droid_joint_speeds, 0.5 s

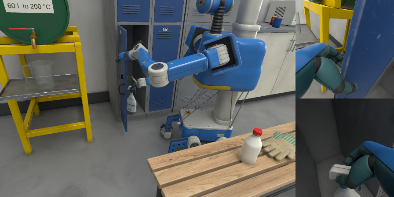R joints 14 20 -16 72 -35 -77 154, 588 -429 362, 68 -29 -68, -39 -92 0, 18, tips 12 27 124, 18 60 126, 3 61 125. L joints 68 33 -61 101 35 -52 112, 613 -138 703, 8 -77 -63, -99 -10 0, 54, tips 15 -12 124, 21 -81 125, 4 -81 125. Torso joints 270. Base. Camera 442 1166 1098, -1 -88 -47, -100 -2 5

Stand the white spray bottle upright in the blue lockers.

[0.24, 0.09, 0.09, -0.55, 0.07, 0.37, 0.06, 0.97, 0.000, 0.000, 0.000, 0.000, 0.000, 0.000, 0.000, 0.000, 0.000, 0.00, 0.00, 0.00, 0.00, 0.00, 0.00, 0.00, 0.44, 0.000, 0.000, 0.000, 0.000, 0.000, 0.000, 0.000, 0.000, 0.000, 0.000, 0.000, 0.000, 0.000]
